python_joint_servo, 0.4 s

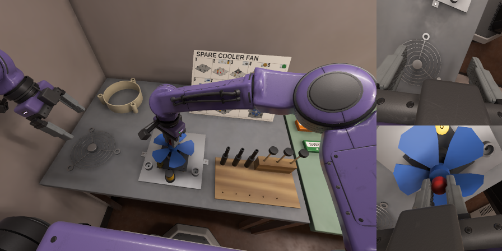R joints 113 -8 61 83 -39 -75 128, 431 112 147, 0 0 -100, -50 -86 0, 23. L joints 152 103 48 116 -27 -127 -13, 384 396 274, 6 -37 -93, -99 -17 0, 94. Torso joints 775. Base. Head 8 54. Camera 123 10 681, 58 8 -81, 13 -99 0
right.servo_j([1.980, -0.136, 1.058, 1.440, -0.674, -1.309, 2.236])
right.gripper.move(0.023)
left.servo_j([2.649, 1.804, 0.842, 2.018, -0.475, -2.218, -0.219])
left.gripper.move(0.094)
torso.move(0.775)
base.move(0.000, 0.000, 0.000)
head.move(0.134, 0.942)

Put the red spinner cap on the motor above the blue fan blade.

right.servo_j([1.970, -0.143, 1.046, 1.439, -0.686, -1.292, 2.234])
right.gripper.move(0.015)
